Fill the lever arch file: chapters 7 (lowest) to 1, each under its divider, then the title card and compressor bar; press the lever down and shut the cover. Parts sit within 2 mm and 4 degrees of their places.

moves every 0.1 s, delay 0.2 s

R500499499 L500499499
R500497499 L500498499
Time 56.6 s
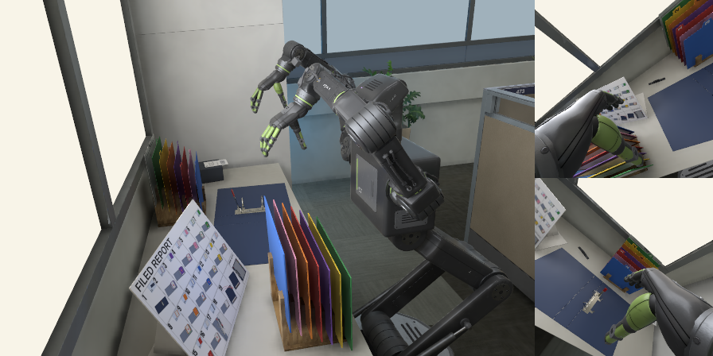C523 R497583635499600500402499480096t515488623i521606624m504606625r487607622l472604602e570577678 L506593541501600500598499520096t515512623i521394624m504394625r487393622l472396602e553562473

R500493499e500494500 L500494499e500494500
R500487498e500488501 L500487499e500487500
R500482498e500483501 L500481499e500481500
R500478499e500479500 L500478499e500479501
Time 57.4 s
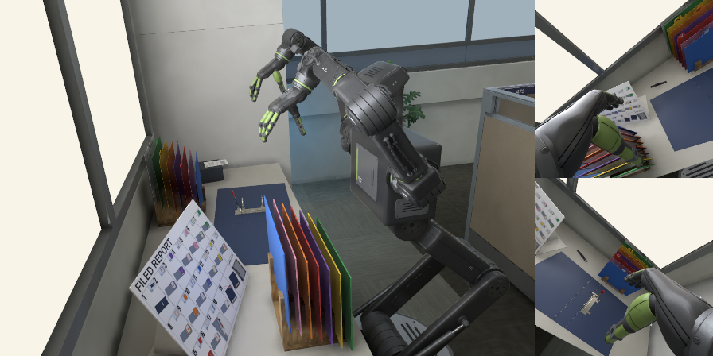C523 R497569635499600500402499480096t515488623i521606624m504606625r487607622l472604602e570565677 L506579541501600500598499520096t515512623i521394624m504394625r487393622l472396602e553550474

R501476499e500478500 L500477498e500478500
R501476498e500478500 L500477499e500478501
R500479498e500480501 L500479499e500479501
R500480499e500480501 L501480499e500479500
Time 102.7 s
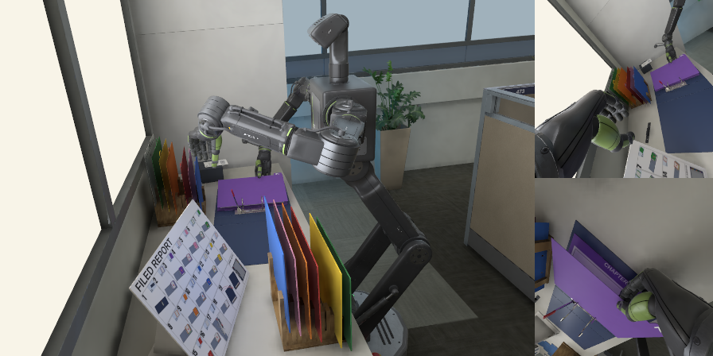C523 R476677691498526404477594526000t515543623i520553625m505551624r488549621l473550609e536587733 L454592527490597524539526411029t515475624i521431625m504431625r488430622l473428609e533573469

R500506498521500500500
R500504498519501500500
R500503498515501501500
R500501499509500501500t502534480m500492495r500496498l501498499
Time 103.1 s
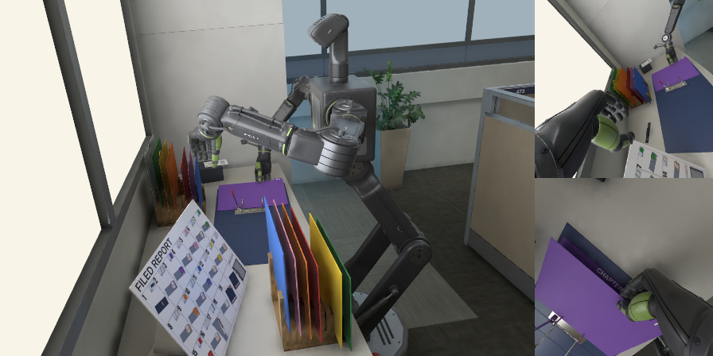C523 R476681691497549413478585549000t515543623i520554625m505552624r488550622l472551609e537584733 L454592527490597524539526411029t515475624i521431625m504431625r488430622l473428609e533573469

hold
hold
R501500500
hold
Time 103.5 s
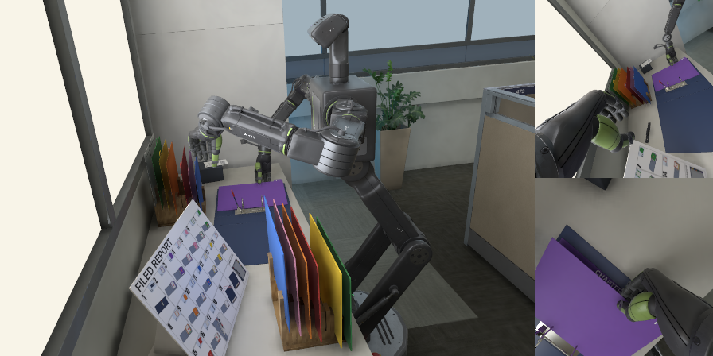C523 R475682691497555417477581555000t515543623i520554626m505552624r487550621l472551609e537584733 L454592527490597524539526411029t515475624i521431625m504431625r488430622l473428609e533573469

R501500500501501499500
R502500500t501526487i500482492m500493497r501497499l501498499
Rt500509497i500494498m500498499r500499500l500499500
Rt500499500i501501500m500501500r500501500l500501500
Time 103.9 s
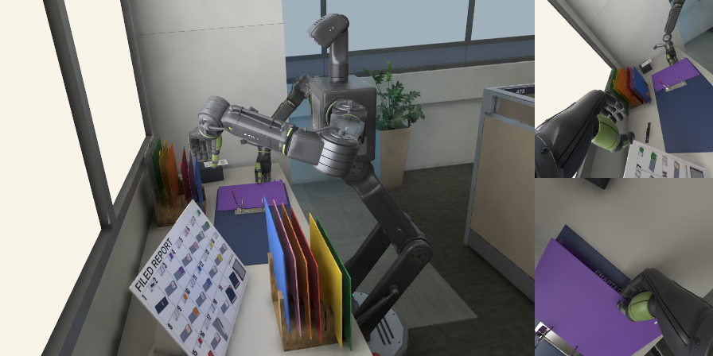C523 R475682691497556417478581555000t515543623i519554625m504552624r487550622l472551609e537584733 L454592527490597524539526411029t515475624i521431625m504431625r488430622l473428609e533573469

R501499500t501497500i502503500m500503500r500503500l500502500
Rt500495500i501504500m500505500r500505500l500504500
Rt500493500i501505499m500507500r501509499l500512500
Rt500493501m500508501r501508500l500508500
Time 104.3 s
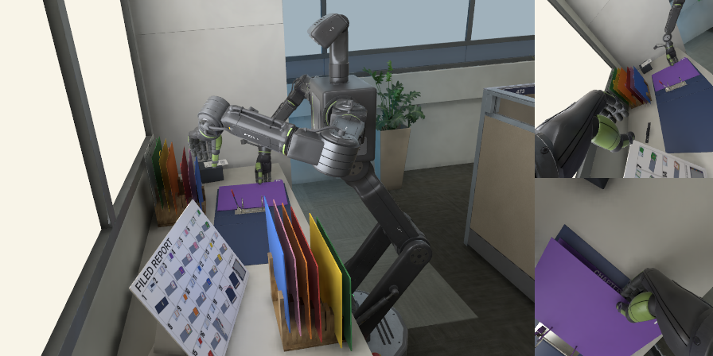C523 R476682691497556417478580555003t515539623i519558626m504555624r487554622l472555609e537584733 L454592527490597524539526411029t515475624i521431625m504431625r488430622l473428609e533573469

Rt500496501i501502500m500508501l500506500
R501499503l501502500
R503495518502500500500m499507502r500503500l501501500
R505488532504500500500i500499500m499507502
